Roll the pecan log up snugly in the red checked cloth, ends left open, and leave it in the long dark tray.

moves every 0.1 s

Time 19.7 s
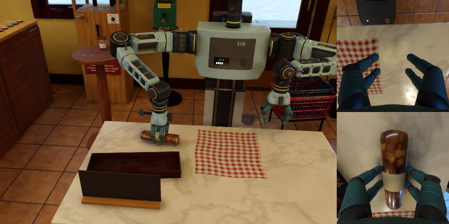C529 R492684518500600501523499597042t519473632i519531632m481531632r481472631e449600575 L611663521500600500599500487057t519537631i519463631m481463631r481537631e686605538

Rt499511497r500507499
Rt499512497r500508499
Rr500508498
hold
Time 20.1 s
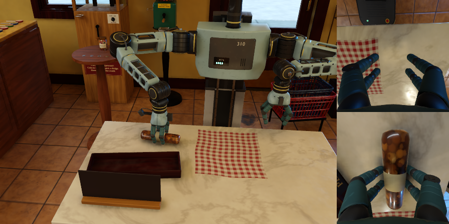C529 R492684518500600501523499597040t518476631i519532632m481532632r481475631e449600575 L611663521500600500599500487057t519537631i519463631m481463631r481537631e686605538

hold
R501493501
R504486500
R514474498
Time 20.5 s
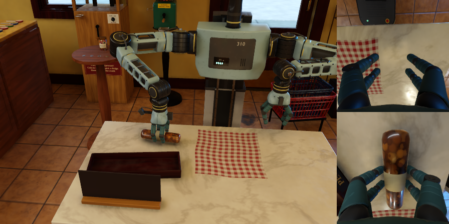C529 R493681518500600501523499597040t518476631i519533632m481532632r481475631e449600575 L611663521500600500599500487057t519537631i519463631m481463631r481537631e686605538

R527466495500499501500
R546465491500498501500
R561470487500497500500e524480453
R572478484500497500500e534482442
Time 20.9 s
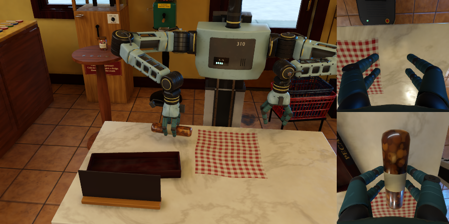C529 R507671515499600500521500598040t518476631i519533632m481532632r481475631e452596567 L611663521500600500599500487057t519537631i519463631m481463631r481537631e686605538

R577486484500496499500e542485439 L500500501
R580493484500496499500
R581499484499496499500
R581504484499497499500
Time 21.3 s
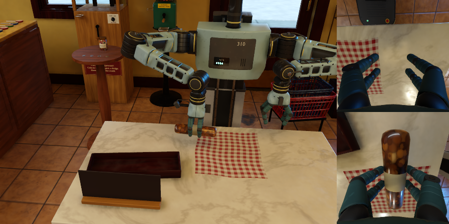C529 R532669509499600500517500598040t518476631i519533632m481532632r481475631e467592548 L611663521500600500599500487057t519537631i519463631m481463631r481537631e686605538

R580508484499497499500
R575514485499497499500
R566521487499497499500
R552526490
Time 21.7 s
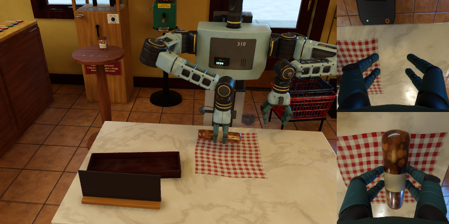C529 R555674504499600501514500599040t518476631i519533632m481532632r481475631e486595534 L611663521500600500599500487057t519537631i519463631m481463631r481537631e686605538

R536529493
R521526496499499499500
R510520499e512510496 L498499501500499500500
R503512500e506505498
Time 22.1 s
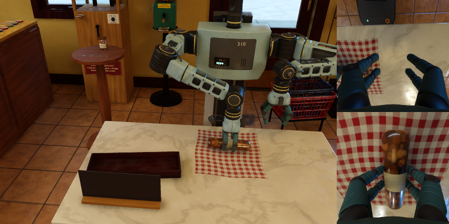C529 R563682503499600500513500599040t518476631i519533632m481532632r481475631e496600530 L611663521500600500599500487057t519537631i519463631m481463631r481537631e686605538

Re503502499
hold
hold
R500499501500500499500
hold
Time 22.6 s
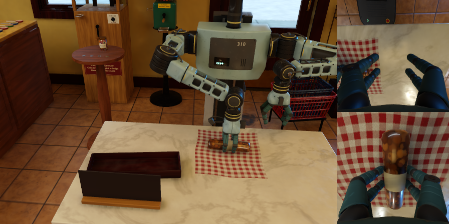C529 R563683503500600500513500599040t518476631i519533632m481532632r481475631e497600530 L611663521500600500599500487057t519537631i519463631m481463631r481537631e685605538

Rt500488501i500508500m500509500r500492501
Rt500486501i500509500
Rt500485501i500509500m500509500r500491501
R499500502t500489499i500505499r500492500
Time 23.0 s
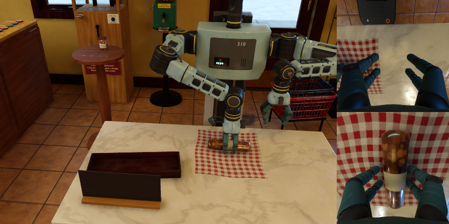C529 R563683503500600500513500599060t518463632i519540632m481540632r481468632e496601530 L611663521500600500599500487057t519537631i519463631m481463631r481537631e685605538

Rt500495499i500501500m500501500r500494500
Rt501499499i500499499m500499499r500494499
hold
hold
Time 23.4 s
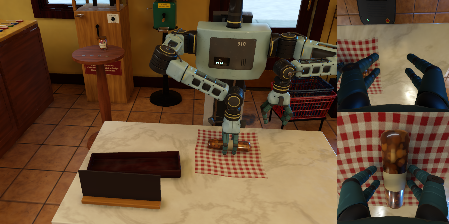C529 R563683503500600500513500599065t519459631i519541631m481540631r481461631e496601530 L611663521500600500599500487057t519537631i519463631m481463631r481537631e685605538

Rt500501500
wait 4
R498499501
hold
hold
hold
R499500501
hold
hold
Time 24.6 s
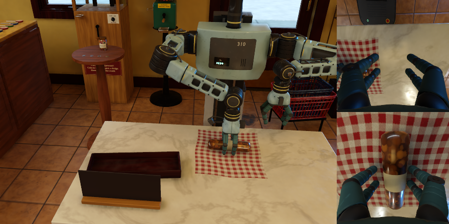C529 R563683503500600500513500599064t519460631i519540631m481540631r481460631e496601530 L611663521500600500599500487057t519537631i519463631m481463631r481537631e685605538

R499494501i500499500m500499500 L498501502
R499486501 L495502504
R499472501 L491504506
R498460503500497500500 L487506507
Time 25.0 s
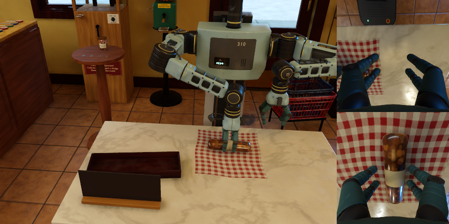C529 R562678503500600500513500599063t519460631i519540631m481540631r481460631e495599530 L610664522500600500599500487057t519537631i519463631m481463631r481537631e685605537

R492459513500485500500 L485509508
R486465523500471500500 L484510509
R480478532500460500500 L483511510e488504486
R477488537500455501500 L483511511e487503486
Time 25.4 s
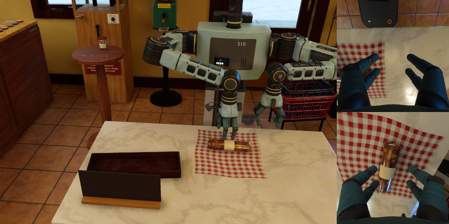C529 R558668509500600499483501599063t519460631i519540631m481540631r481460631e489593533 L605667524500600500599500487057t519537631i519463631m481463631r481537631e681607532

R476496539500452501500 L484512512
R476501539501451501500 L485512512
R476504539501451500500e472498516 L486513513
R476506539501451500500 L486513513
